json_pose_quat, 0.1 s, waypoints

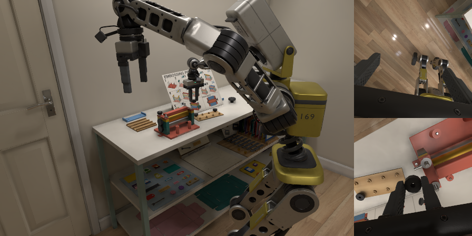R 429 -401 158, 1 -1 -100, 74 67 0, 29. L 458 316 442, 0 0 -100, 0 -100 0, 110. Base. Camera 157 985 622, 24 -89 -38, -97 -25 -5
{"right": {"position": [0.429, -0.401, 0.158], "rotation": [0.007, 0.403, 0.915, -0.003], "gripper": 0.029}, "left": {"position": [0.458, 0.316, 0.442], "rotation": [0.000, -1.000, 0.000, 0.000], "gripper": 0.110}, "base": [0.000, 0.000, 0.000]}

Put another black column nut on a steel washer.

{"right": {"position": [0.435, -0.377, 0.162], "rotation": [0.007, 0.278, 0.960, -0.003], "gripper": 0.016}}
